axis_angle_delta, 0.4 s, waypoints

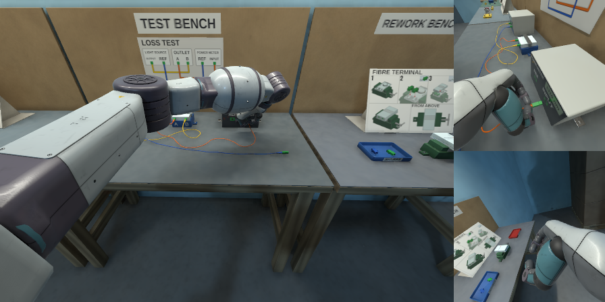R 758 -402 284, 70 33 -64, 43 -91 0, 9, tips 24 37 133, 26 79 135, 9 54 92. L 992 337 45, 49 3 -87, 44 -87 22, 0, tips 24 -47 133, 27 -68 136, 9 -56 79. Base. Camera 254 43 447, 71 40 -58, 49 -87 0

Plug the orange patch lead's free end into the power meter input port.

right position: 0.0 0.0 0.0; gripper: 0.9; thumb: 0.0 0.0 0.0; index: 0.0 0.0 0.0; middle: 0.0 0.0 0.0
left position: 1.0 0.6 0.0; rotation: 0.61 0.79 -0.02 1.3; gripper: 0.0; thumb: 0.1 -0.7 -0.4; index: 0.1 0.6 -0.3; middle: 0.0 0.0 0.0
base: 0.0 0.0 0.0
